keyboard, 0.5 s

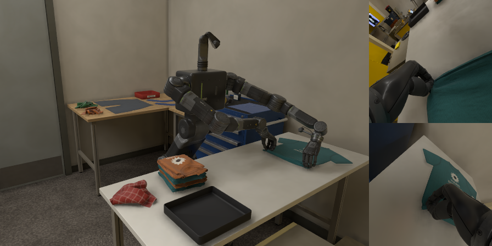R 537 666 1652, 0 100 0, 88 0 48, 0, tips 16 48 120, 21 55 125, 4 56 125, -13 52 122, -28 54 109. L 700 666 1430, 0 100 -1, 69 1 72, 0, tips 14 -50 120, 17 -57 125, 3 -54 124, -13 -51 122, -28 -53 109. Base. Camera 1482, 0 29 96, 100 -2 0

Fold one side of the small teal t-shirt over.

R> little 1 -1 0 L> thumb 1 -1 0 index 0 1 0 middle 1 2 0 ring 0 1 1 little 0 1 0
